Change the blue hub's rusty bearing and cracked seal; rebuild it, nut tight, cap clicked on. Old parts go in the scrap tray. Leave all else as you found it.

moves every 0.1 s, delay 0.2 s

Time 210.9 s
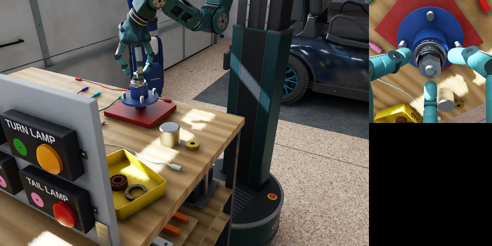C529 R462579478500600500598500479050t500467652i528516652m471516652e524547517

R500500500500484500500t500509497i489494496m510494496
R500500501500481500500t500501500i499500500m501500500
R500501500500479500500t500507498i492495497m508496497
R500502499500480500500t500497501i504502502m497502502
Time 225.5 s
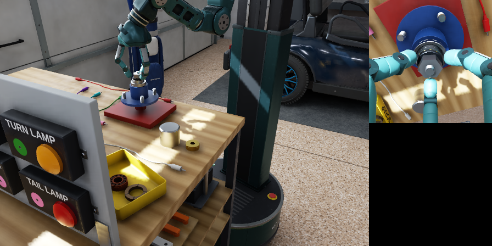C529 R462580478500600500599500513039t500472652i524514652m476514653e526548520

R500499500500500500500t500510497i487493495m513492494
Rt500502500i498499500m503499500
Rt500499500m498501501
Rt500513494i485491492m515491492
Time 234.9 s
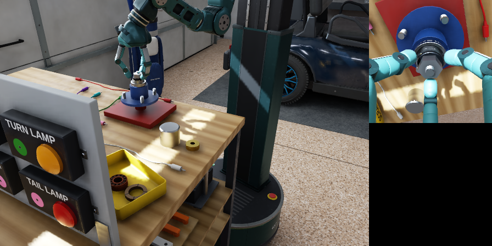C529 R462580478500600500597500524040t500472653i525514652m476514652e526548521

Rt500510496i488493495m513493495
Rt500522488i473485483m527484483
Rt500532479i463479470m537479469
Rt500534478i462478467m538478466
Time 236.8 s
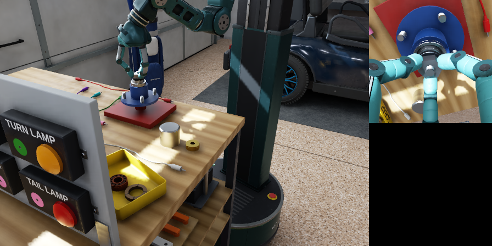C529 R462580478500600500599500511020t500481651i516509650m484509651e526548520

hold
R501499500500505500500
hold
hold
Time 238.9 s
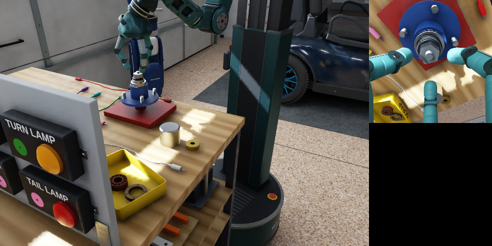C529 R463574477500600499600500495049t500467652i528516653m472516652e523546517

R530505463500489500500
R532509461500489500500
R532511461500489499500
R531514463499488499500
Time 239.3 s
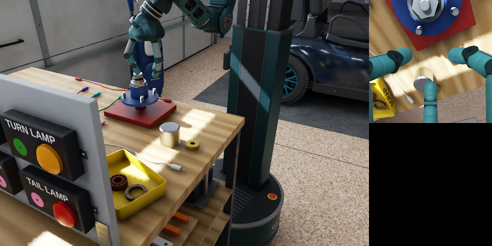C529 R473573465499600500600501508051t500466652i529517653m471517652e527546512

R530516463499488500500
R530518464500489500500
R529520464500490500500
R528523465499490500500
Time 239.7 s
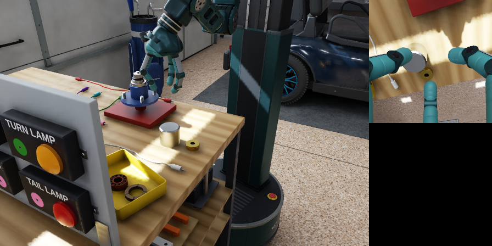C529 R488580446500600501596500526051t500466652i529517653m471517652e531545507

R527527467499490499500
R524530470499491499500
R520533476499493500500
R515534482499495500500
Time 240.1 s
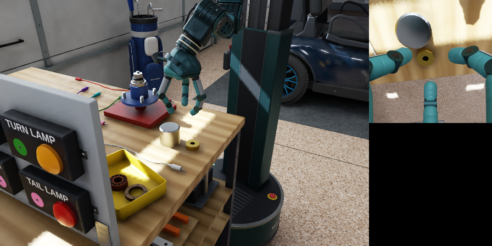C529 R500590432500600501591500540051t500466652i529517653m471517652e535543502

R508528490499497500500
R503520496
R501510499
hold
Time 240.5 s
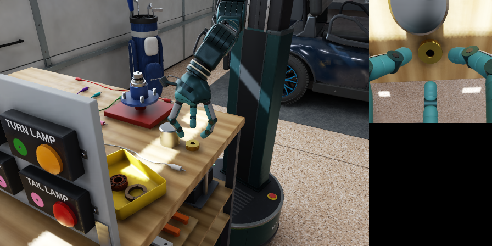C529 R505603425500600501589500546051t500466652i529517653m471517652e537541497

hold
hold
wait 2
R499501500
hold
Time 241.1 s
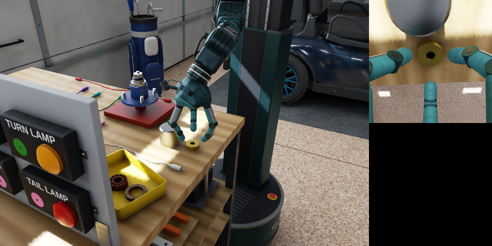C529 R505605425500600500589500546051t500466652i529517653m471517652e537541497

hold
hold
R500509501
R500518501
R500519501
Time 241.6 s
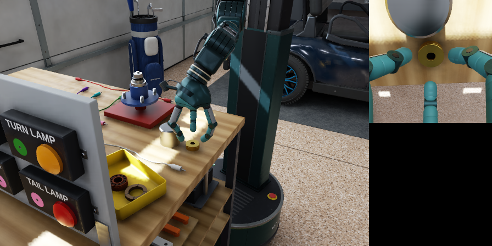C529 R505605425500600500589500546051t500466652i529517653m471517652e537541497

R500514500500499500500t500502500i497499500m502499500
R500509500t500508500i493496500m507496500
R499504500500500500500t500504500i499499500m501499500
Rt500506498i492495497m508495497
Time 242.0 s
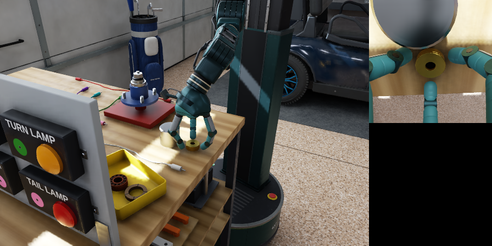C529 R505612425500600500588500547050t500466652i529516652m471517652e536541496

Rt500502500i498499500m502499500
Rt500503501i497498501m503498501
Rt500502500i497498499m503498499
Rt500509496i487492494m513492494
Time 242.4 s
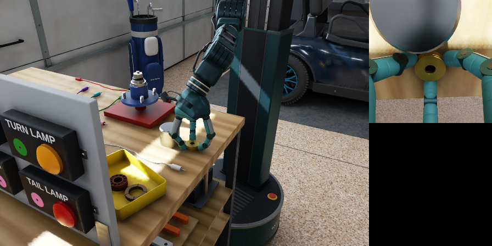C529 R505613425500600500588500547037t500473651i523513652m477513651e536540496

R501499500t500516492i479488488m521488488
R500498500t500517492i478487488m521488488
R500494500
R500488501i480488489
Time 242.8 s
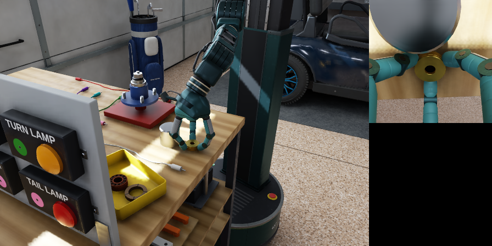C529 R505613425500600500588500547033t500475651i521512651m478512651e536540496

R498477502500501500500
R496467505500502500500
R491459510500503500500
R486457517501505500500
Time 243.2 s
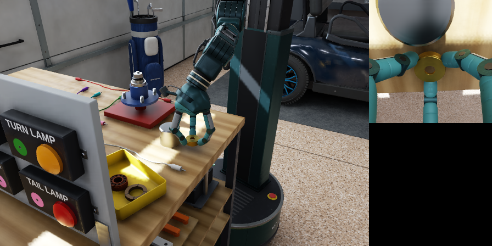C529 R505607426500600500589500546033t500475651i521512651m479512651e536541497

R481459523501507500500
R478463527500509500500
R475468531500510500500
R473472533501511500500
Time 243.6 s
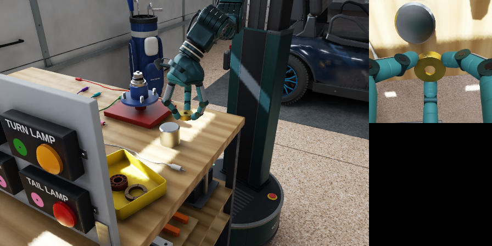C529 R499590432500600500592500540033t500475651i521512651m479512651e535543501

R471476535501511500500
R470480536501512500500
R469483537501512500500
R469485537501512500500
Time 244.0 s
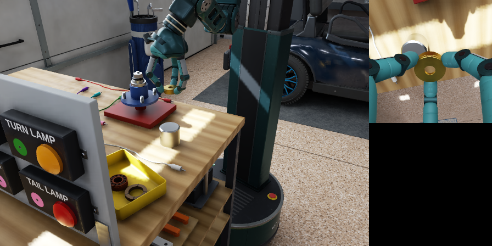C529 R488578446500600500597500525033t500475651i521512651m479512651e532545506

R468488539500513500500
R468491539500513500500
R470495538501512500500
R472499534501511500500
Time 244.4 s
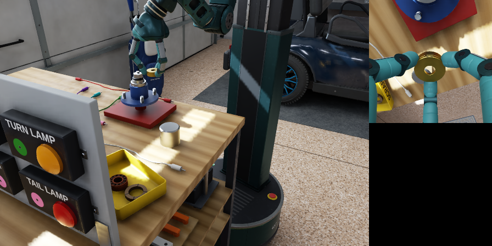C529 R477572460500600500600500510033t500475651i521512651m479512651e526545510

R479504525501508500500
R487508516500505501500
R494506507500503501500
hold
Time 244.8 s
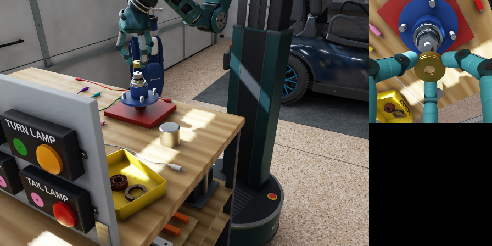C529 R463570476501600500600499491033t500475651i521512651m479512651e522545515

R500500500
hold
hold
R500505500
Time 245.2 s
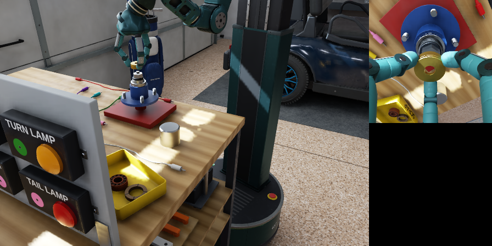C529 R462572478500600500599500489033t500475651i521512651m479512651e522546516

R501510501
R501512501
R500511500
R500511500
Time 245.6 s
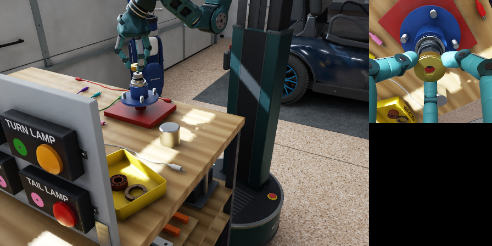C529 R462574478500600500599500489033t500475651i521512651m479512651e523546517

R500510500
R500507500
hold
hold
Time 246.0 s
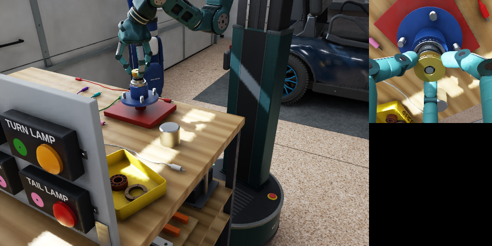C529 R462579478500600500599500489033t500475651i521512651m479512651e524547518

R500499500t500512495i485491493m515490493
Rt500504499i495497498m505496498
Rt500499500i501500500m499500500
Rt500499500
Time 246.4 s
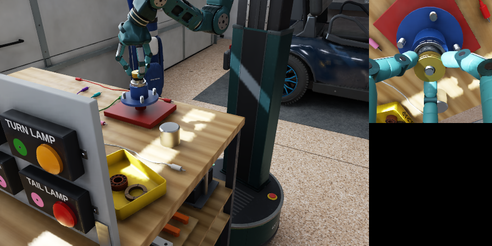C529 R462579478500600500599500489033t500475651i521512651m478512651e525547518

Rt500498500i501501500m499501500
Rt500498500i501501500m499501500
Rt500496500i505503500m496502500
Rt500496500i505503500m495503500
Rt500496501i505503501m496502501
R500498500
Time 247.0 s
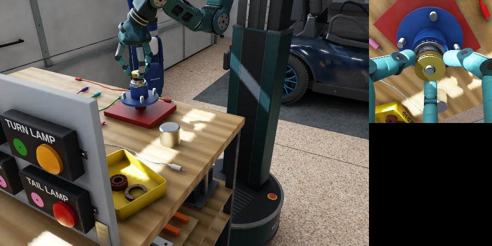C529 R462579478500600500599500489041t500470652i524514652m475514651e524547518

R500490500m499501501
R501483499t500497500i503501500m497502500
R503484495500498500500t500492500i507504500m493504500
R507491488500496500500t500491500i508504500m492505500
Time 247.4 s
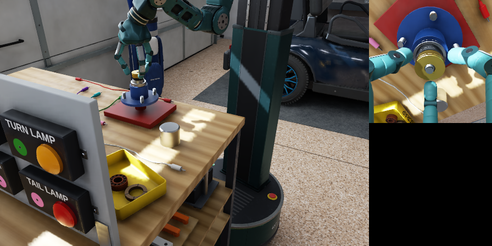C529 R462578478500600500599500489050t500467653i529517653m471517652e524547518

R513500478500494500500
R518508468501491500500
R522515463501489500500
R523519460500489500500
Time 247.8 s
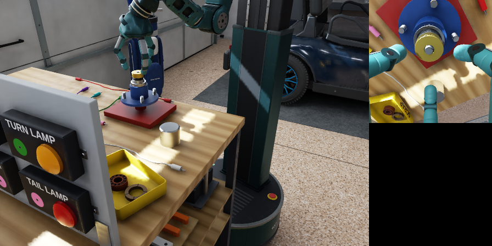C529 R465574473500600500600500494067t500458653i536521653m464521652e524546515

R523520460499489499500
R523521460499489499500
R523522461499489500500
R523522462499489500500
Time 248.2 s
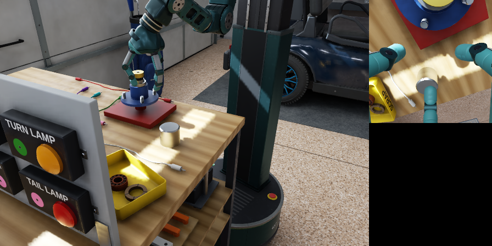C529 R473580459500600501600500508069t500457653i537521653m463521652e527545510

R522521464499490500500
R520519466500490500500
R515515474500492500500
R510511482499495500500
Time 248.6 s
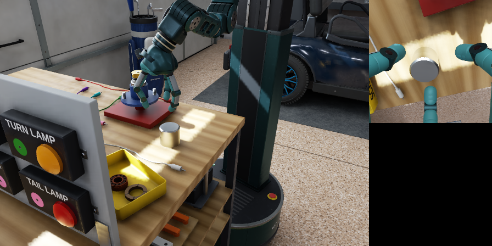C529 R484590441500600501597500525069t500457653i537521653m463521652e530543503

R505506491
hold
hold
hold
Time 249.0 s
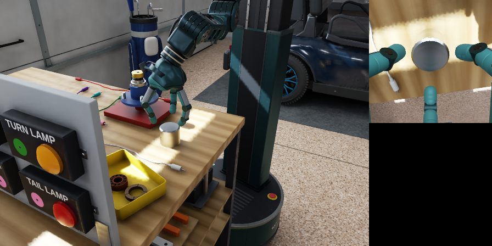C529 R489595432500600501594500533069t500457653i537521653m463521652e531541499

R500509501
R500518501
R500524501
R500524500
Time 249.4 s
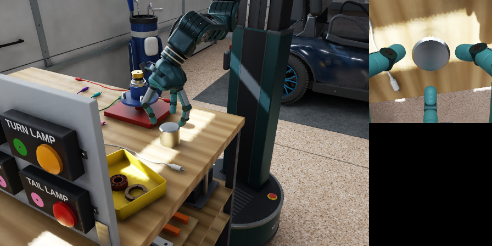C529 R489596432500600500594500533069t500457653i537521653m463521652e531541499

R500520500
R500514500t500503500i497499500m502499500
R500508500t500509500i493496500m507496500
R500504500t500505499i494497499m506496499
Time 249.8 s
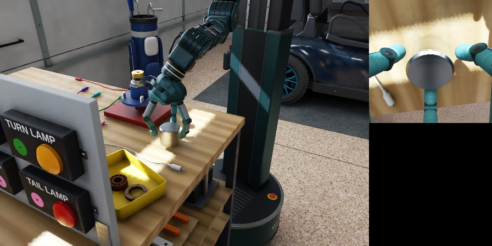C529 R489606432500600500594500533069t500457653i537521653m463521652e530541499

Rt500521493i474485490m527485490
Rt500504500i497498500m502499500
Rt500511497i487492496m513493496
Rt500530487i464479479m535480480
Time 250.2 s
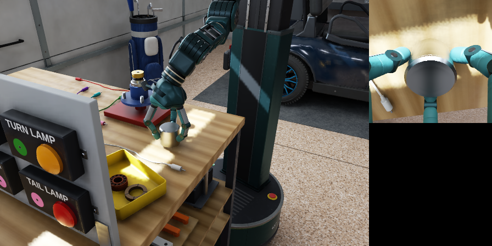C529 R489608432500600500594500533053t500465652i530517652m470517651e530541498

Rt500544473i450471457m550471458
R500499500t500543474i451471458m549472459
R500497500t500541476i452472461m546473463
R500492501t500540478i453473464m545474465
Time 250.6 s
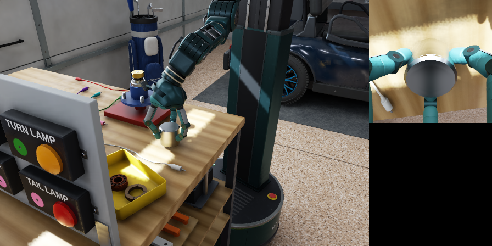C529 R489608432500600500594500533050t500467651i529517651m472516651e530541499

R499485503t500539479m545474466
R494474509500502500500i454473465
R490465517500505500500t500538479m544474467
R485462525500507500500
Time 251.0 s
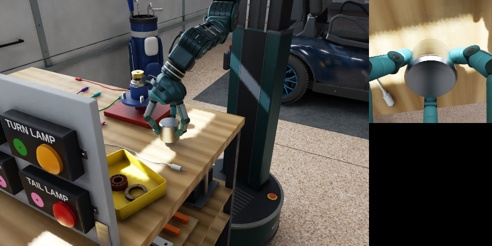C529 R488604433500600500594500533050t500467651i529517651m472516651e531541499

R482461531500509500500
R480461534501510500500
R479463535501510500500
R478465537501510500500
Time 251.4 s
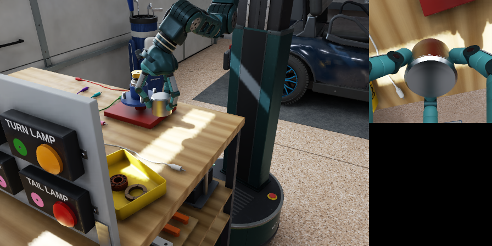C529 R482588444500600499597500522050t500467651i529517651m472516651e530544505

R477467538501511500500
R476469539501511500500
R476472540500511500500
R476478539500511500500
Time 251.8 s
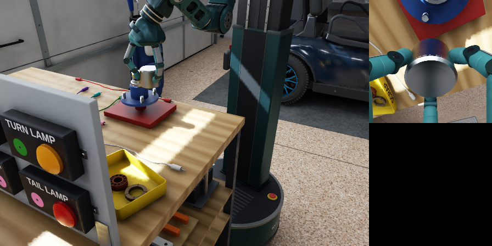C529 R474575458500600500600500509050t500467651i529517651m472516651e526545509

R478486536501511500500
R484498526501508500500
R492508514501504500500
R497509505
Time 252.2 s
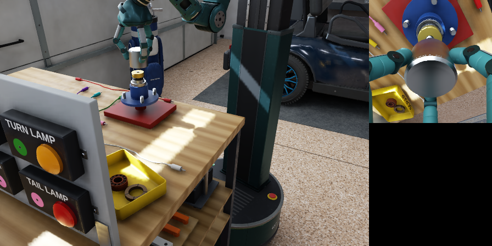C529 R464565475500600500600500493050t500467651i529517651m472516651e521544512

hold
R500500500
hold
R500501500
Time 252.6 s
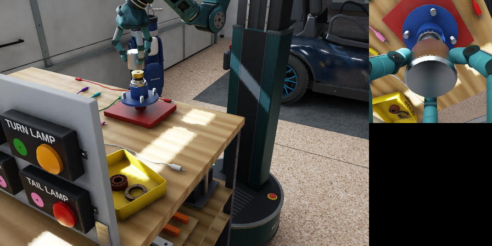C529 R462568478500600500599500489050t500467651i529517651m472516651e521545514

R500509500
R500517499
R500523499
R501524500
R501521500
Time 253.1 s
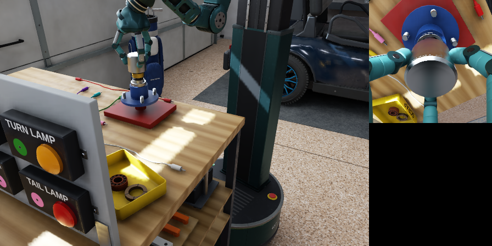C529 R462571478500600501599500489050t500467651i529517651m472516651e522546515

R500515500
R500512500
R500511500
R500511500
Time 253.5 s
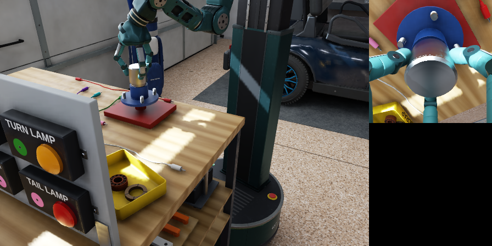C529 R462580478500600501599500489050t500467651i529517651m472516651e524547518

R500512501
R500513500
Rt500539478m545474465
Rt500540477i453473464m546473464
